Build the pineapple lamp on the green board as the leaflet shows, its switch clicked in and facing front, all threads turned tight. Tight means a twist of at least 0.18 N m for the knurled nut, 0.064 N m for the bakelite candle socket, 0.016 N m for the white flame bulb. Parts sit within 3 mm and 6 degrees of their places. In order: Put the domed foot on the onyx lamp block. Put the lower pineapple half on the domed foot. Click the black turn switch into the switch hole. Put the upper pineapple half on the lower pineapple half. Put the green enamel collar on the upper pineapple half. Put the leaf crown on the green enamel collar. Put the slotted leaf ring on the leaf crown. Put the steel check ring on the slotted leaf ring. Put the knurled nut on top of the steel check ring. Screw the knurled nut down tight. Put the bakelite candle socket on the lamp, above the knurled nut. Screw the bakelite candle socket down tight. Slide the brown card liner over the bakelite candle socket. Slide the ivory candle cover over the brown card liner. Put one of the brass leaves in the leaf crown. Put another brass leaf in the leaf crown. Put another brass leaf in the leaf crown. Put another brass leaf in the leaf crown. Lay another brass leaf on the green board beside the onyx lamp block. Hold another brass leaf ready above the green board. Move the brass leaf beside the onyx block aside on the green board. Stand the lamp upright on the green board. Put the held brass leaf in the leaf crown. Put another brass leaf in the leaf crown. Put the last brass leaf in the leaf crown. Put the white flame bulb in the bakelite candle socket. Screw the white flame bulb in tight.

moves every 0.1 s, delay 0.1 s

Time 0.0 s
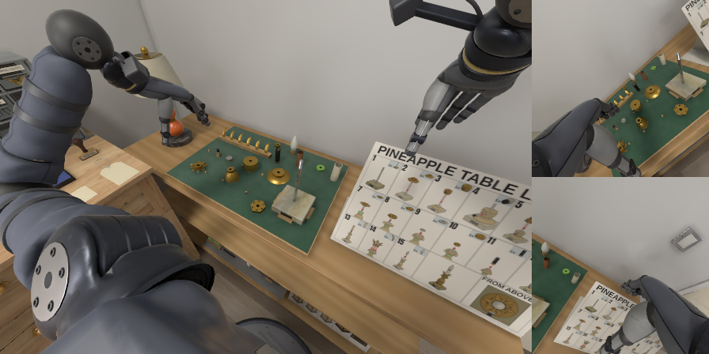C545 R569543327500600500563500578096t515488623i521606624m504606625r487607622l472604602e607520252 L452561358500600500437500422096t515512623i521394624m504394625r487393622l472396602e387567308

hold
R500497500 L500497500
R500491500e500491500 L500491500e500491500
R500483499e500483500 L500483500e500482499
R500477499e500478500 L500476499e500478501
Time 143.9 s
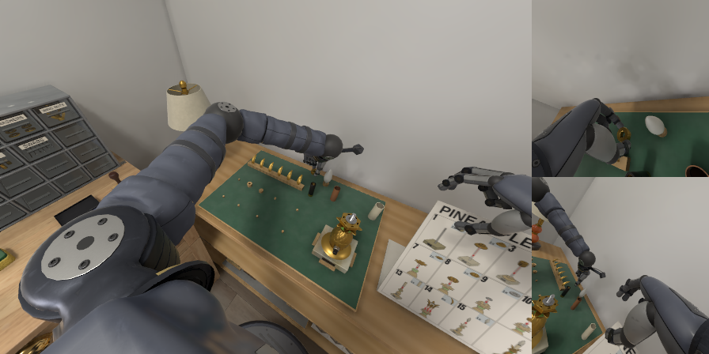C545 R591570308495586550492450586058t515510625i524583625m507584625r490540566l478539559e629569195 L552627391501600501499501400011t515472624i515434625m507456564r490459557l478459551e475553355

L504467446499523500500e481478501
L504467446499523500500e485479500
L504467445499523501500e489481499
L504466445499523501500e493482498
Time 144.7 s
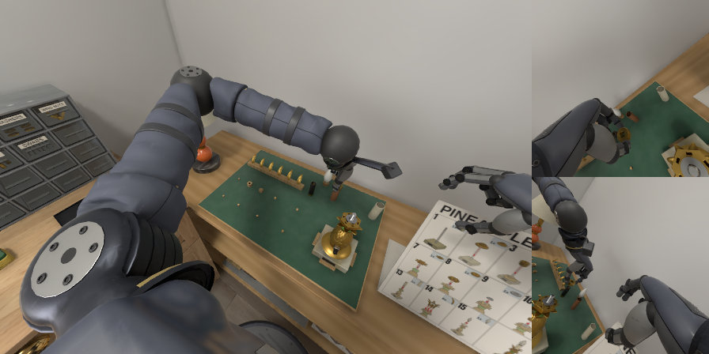C545 R591569308495586550492450586058t515510625i524583625m507584625r490540566l478539559e629569195 L555597345500600501438501422012t515472624i515434625m507455563r490458556l478458551e464535354

L504477453500514501500
L504485460499508500500e515486495
L503499473499504500500
L501510484
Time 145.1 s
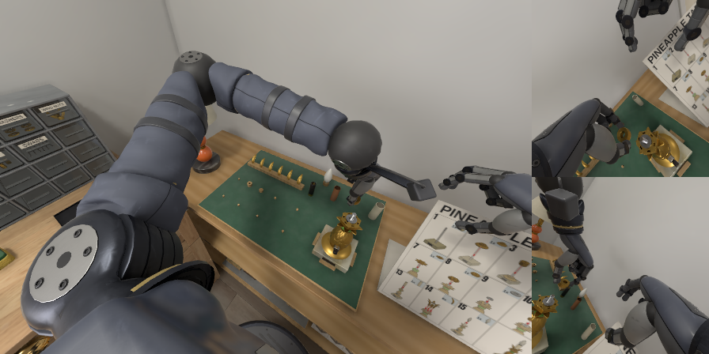C545 R591569308495586550492450586058t515510625i524583625m507584625r490540566l478539559e629569195 L557587325500600501423501436012t515472624i515434625m507455563r490458556l478458551e469529353

L500514493
L500511498
L500506499
L500502499
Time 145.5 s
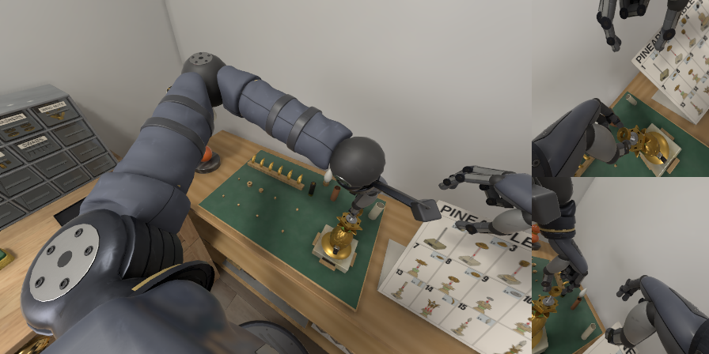C545 R591569308495586550492450586058t515510625i524583625m507584625r490540566l478539559e629569195 L557592320500600501422500437012t515472624i515434625m507455563r490458556l478458551e473530352

hold
hold
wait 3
L499500501
L499501501
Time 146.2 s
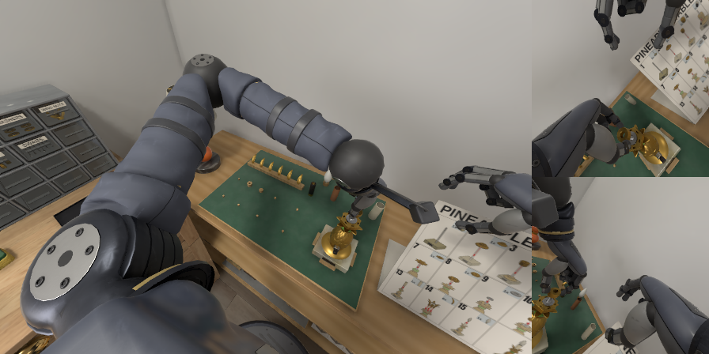C545 R591569308495586550492450586058t515510625i524583625m507584625r490540566l478539559e629569195 L557592320500600500422500437012t515472624i515434625m507455563r490458556l478458551e473531353

L500502501
L500504501
L500505500
L500506500
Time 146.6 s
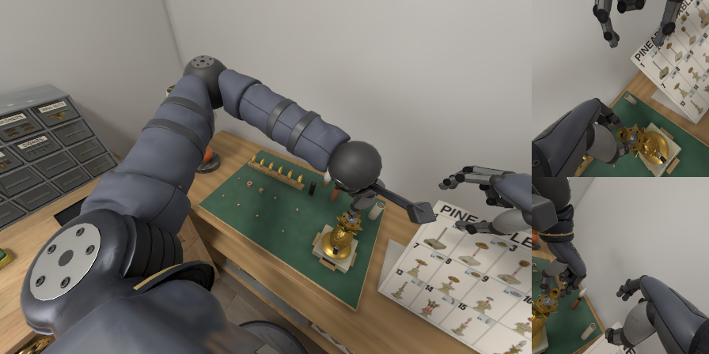C545 R591569308495586550492450586058t515510625i524583625m507584625r490540566l478539559e629569195 L557594321500600500422500437012t515472624i515434625m507455563r490458556l478458551e473531353

L500506500
L499506500
L499505500
L500505500
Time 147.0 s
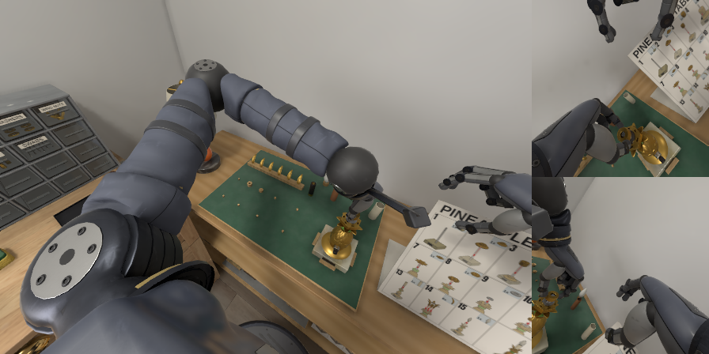C545 R591569308495586550492450586058t515510625i524583625m507584625r490540566l478539559e629569195 L557596321500600500422500437012t515471624i515434625m507455563r490458556l478458551e473533353

L500506500
L500506500
L500505500
L499503500
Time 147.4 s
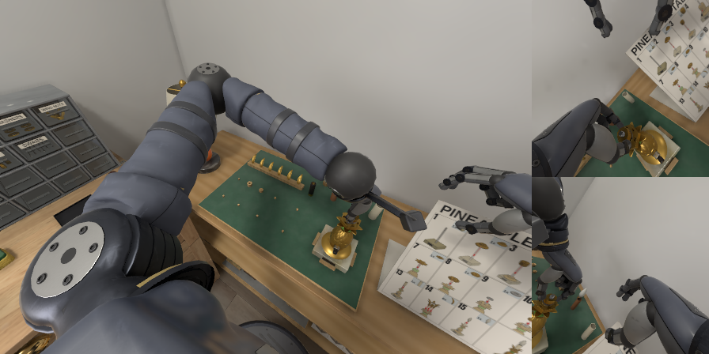C545 R591569308495586550492450586058t515510625i524583625m507584625r490540566l478539559e629569195 L557599321500600500422500437012t516472624i515434625m507455563r490458556l478458551e474534353

hold
L500500500t499491497i502510497r500499500
hold
hold
hold
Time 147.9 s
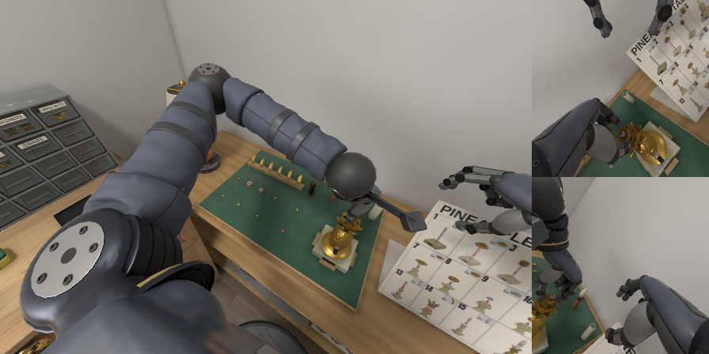C545 R591569308495586550492450586058t515510625i524583625m507584625r490540566l478539559e629569195 L557598321500600500422500437012t515472624i515434625m507455563r490457556l478458551e474535353

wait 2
L499500500t501493498i501507498m500500501r500500501l500500501
Lt500504500i500496500m500500502r500501502
Lt500505500i500496500m500500503r500501502l500501502
Lr500501502
Lt501502500i499498500m500500502r500500502l501501502
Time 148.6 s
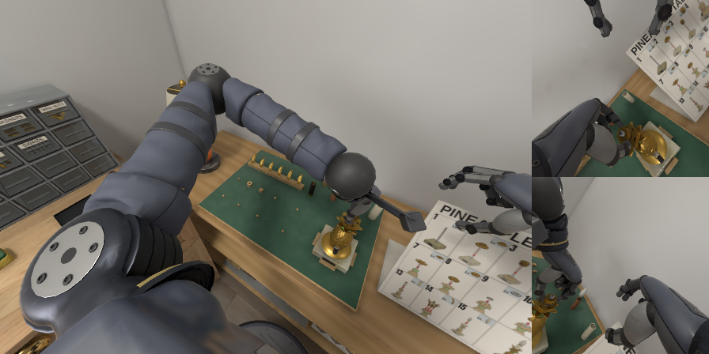C545 R591569308495586550492450586058t515510625i524583625m507584625r490540566l478539559e629569195 L557599321500600500422500437016t515474623i515431625m507455565r490458558l478458552e474535353

Lt502501500m500500502r500500502
Lt501499500i499501500
Lt501495499i500505499m500500502r500500501l500500501
Lt500488498i501512498r500500501
Lt500485497i502515497
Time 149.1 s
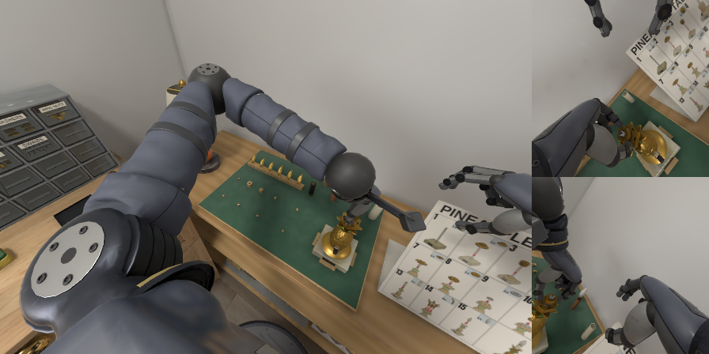C545 R591569308495586550492450586058t515510625i524583625m507584625r490540566l478539559e629569195 L557599321500600500422500437016t517475623i514431625m507456568r490458560l478459554e474535353

Lt497487497i502515497r500500501
Li503514497m500500501l501500501
Lt496487497i504514496
Lt496486497i505515496
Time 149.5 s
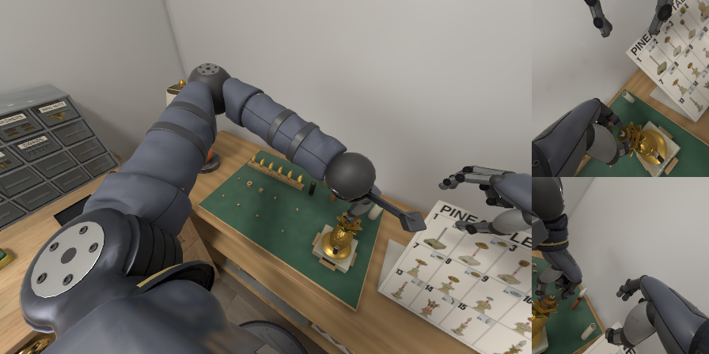C545 R591569308495586550492449586058t515510625i524583625m507584625r490540566l478539559e629569195 L557599321500600500422500437011t515471623i515434625m507456569r490458561l478459555e474535354

Lt496485497i505515496
Lt497484497i504516496
Lt498483497i502516496r500500501
Lt500483497i500516495
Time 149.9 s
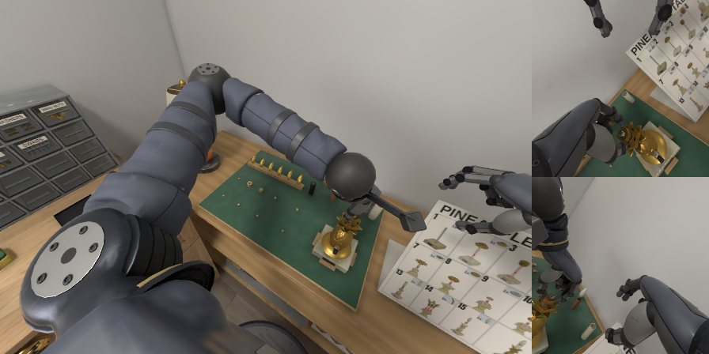C545 R591569308495586550492449586058t515510625i524583625m507584625r490540566l478539559e629569195 L557598321500600500422500437009t507469624i523436625m507456569r490458562l479459556e474535354

Li499515495
Lt497498500i504502500
Lt496501500i505499500
Lt496502500i504497500
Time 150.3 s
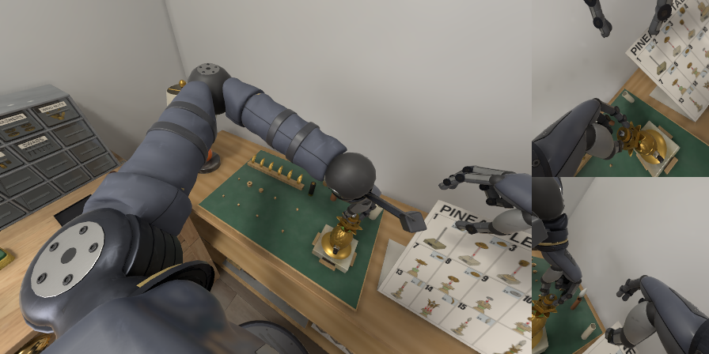C545 R591569308495586550492449586058t515510625i524583625m507584625r490540566l478539559e629569195 L557598321500600500422500437003t501466623i529440625m507456569r490458562l479459556e474535354

Lt500504500i499495500
L500500500t508508500i492492500
Lt515509500i486492500
Lt516506500i485495500m500500501
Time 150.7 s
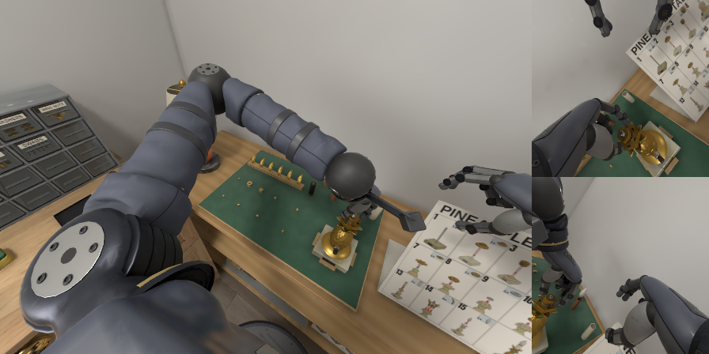C545 R591569308495586550492450586058t515510625i524583625m507584625r490540566l478539559e629569195 L557599321500600500422500437010t501470624i529434625m507456569r490458562l479459556e474535353

Lt511500499i491501499
Lt505492499i497509499
Lt501486497i501515497
Lt497486497i502515497
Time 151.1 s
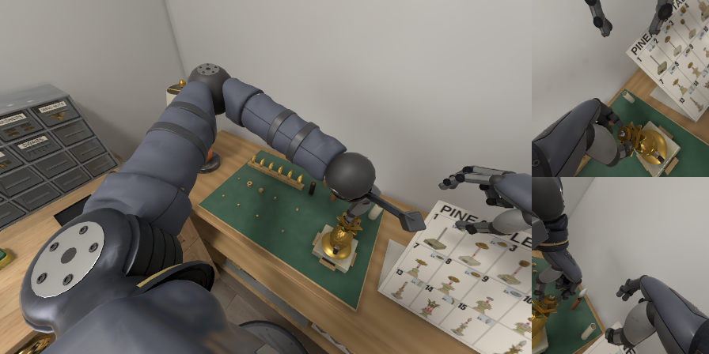C545 R591569308495586550492450586058t515510625i524583625m507584625r490540566l478539559e629569195 L557599321500600500422500437014t517473623i515432625m507456570r490458562l479459556e474535353

hold
Lt497487497i503514497
Lt497486497i504514496
Lt496485497i505515496
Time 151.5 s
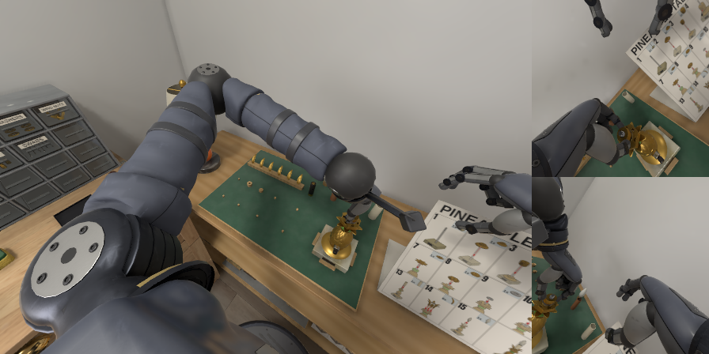C545 R591569308495586550492449586058t515510625i524583625m507584625r490540566l478539559e628569195 L557599321500600500422500437011t514471623i516434625m507456570r490458562l479459556e474535354

Lt496484497i504515496
Lt497483497i503516496
Lt499483497i502516496
Lt501483497i501516496
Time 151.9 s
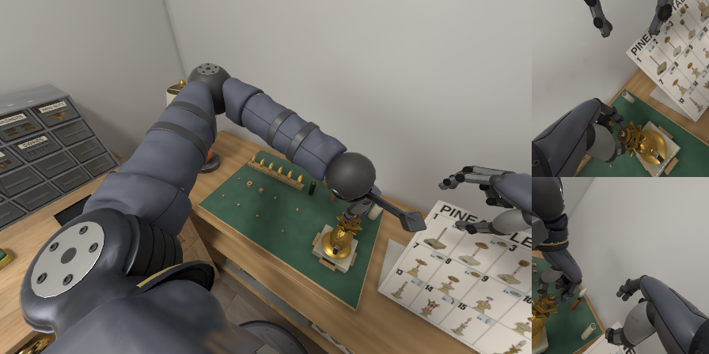C545 R591569308495586550492449586058t515510625i524583625m507584625r490540566l478539559e629569195 L557598321500600500422500437008t506469624i523436626m507456570r490458562l479459556e474535354

Lt497497499i504503499
Lt496499500i503500500
Lt495502500i504498500
Lt498503500i502496500
